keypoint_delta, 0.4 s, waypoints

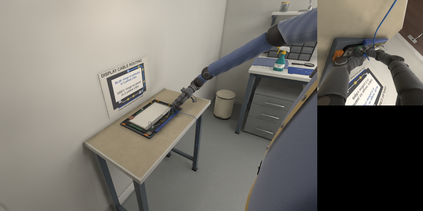R 72 599 945, -72 42 -55, 16 -67 -72, 40, tips 0 -21 181, 15 -1 170, -15 84 179. Base. Camera 1468, -3 52 85, 100 5 0

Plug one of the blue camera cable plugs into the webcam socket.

R499500500500497496498503503t500501500i500492492m500500500
